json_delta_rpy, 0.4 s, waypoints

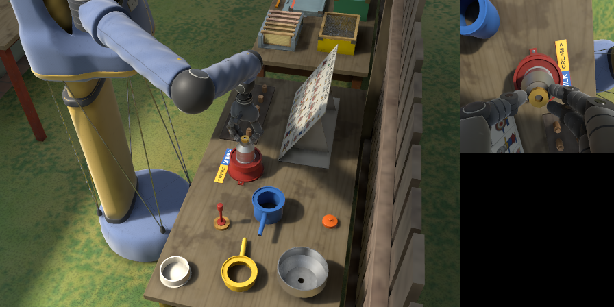R 576 -261 175, 0 0 -100, -91 41 0, 33, tips 0 -28 177, 15 27 178, -15 27 178. Base. Camera 698 -1681 1507, -9 70 -71, 100 9 -4

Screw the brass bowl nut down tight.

{"arm": {"position": {"x": -0.4, "y": 1.8, "z": 0.1}, "rotation": {"roll": 0.2, "pitch": 0.1, "yaw": 45.7}, "thumb": {"thumb_x": 0.0, "thumb_y": 1.1, "thumb_z": 0.2}, "index": {"index_x": 0.0, "index_y": -0.3, "index_z": 0.0}, "middle": {"middle_x": 0.0, "middle_y": -1.0, "middle_z": -0.7}}, "base": {"forward": 0.0, "left": 0.5, "turn_left": 0.0}}
